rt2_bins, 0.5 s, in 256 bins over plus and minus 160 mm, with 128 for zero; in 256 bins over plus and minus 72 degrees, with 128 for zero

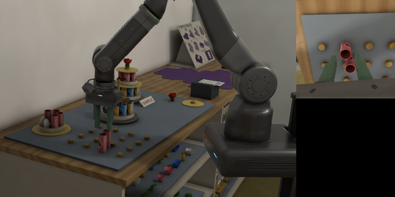R 516 -77 103, 0 0 -100, 86 -50 0, 35. Base. Camera 524 1281 595, -11 -95 -28, -99 9 5

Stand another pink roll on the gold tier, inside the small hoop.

0 128 128 105 128 128 128 175 128 128 128
